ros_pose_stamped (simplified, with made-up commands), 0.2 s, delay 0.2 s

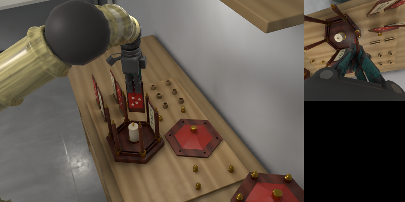R 748 -133 225, -1 -1 -100, 70 72 -1, 5. Base. Camera 274 -974 974, 41 64 -65, 81 -58 -5
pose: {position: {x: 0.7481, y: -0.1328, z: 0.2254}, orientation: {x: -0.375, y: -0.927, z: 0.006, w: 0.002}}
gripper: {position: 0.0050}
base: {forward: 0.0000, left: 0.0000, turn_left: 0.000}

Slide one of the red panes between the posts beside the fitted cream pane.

pose: {position: {x: 0.7477, y: -0.1322, z: 0.1892}, orientation: {x: -0.376, y: -0.927, z: 0.005, w: 0.000}}
gripper: {position: 0.0000}
